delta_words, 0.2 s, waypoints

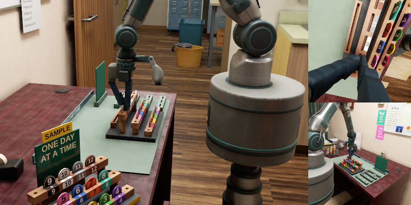R -88 498 1321, 0 100 0, 99 0 -14, 2. Base. Camera 616, 1 35 94, 100 -3 0

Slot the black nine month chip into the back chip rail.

R left 1 down 5 tipaway 0 open 1 B500499500
